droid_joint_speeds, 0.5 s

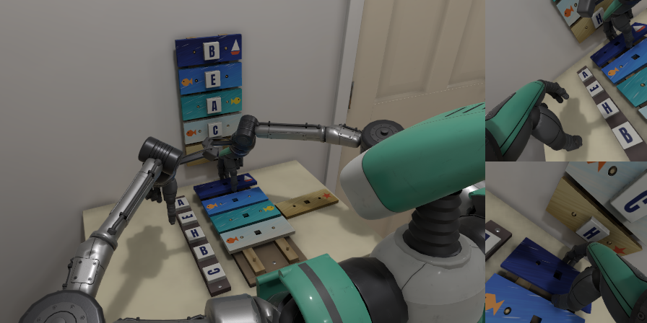R joints 110 -5 -108 47 88 -65 56, 649 81 993, -11 3 -99, 99 -1 -11, 60, tips 15 8 124, 23 82 126, 6 83 125, -10 43 56, -22 42 51. L joints 136 79 -111 119 81 -74 42, 483 302 1085, -1 0 -100, -100 0 1, 73, tips 15 -3 124, 24 -90 125, 6 -91 125, -10 -40 66, -21 -39 59. Torso joints 244. Base. Camera -214 417 1617, 79 -35 -51, -41 -91 0

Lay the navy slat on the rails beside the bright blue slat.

[-0.01, 0.00, 0.00, 0.00, 0.00, 0.01, 0.00, 0.34, -0.002, -0.052, 0.005, 0.002, 0.029, 0.002, 0.001, 0.027, 0.004, 0.000, 0.000, 0.000, 0.000, 0.000, 0.000, 0.00, 0.00, 0.00, 0.00, 0.00, 0.00, 0.00, 0.24, 0.000, 0.000, 0.000, 0.000, 0.000, 0.000, 0.000, 0.000, 0.000, 0.000, 0.000, 0.000, 0.000, 0.000, 0.000, 0.000, 0.000, 0.000, 0.000]
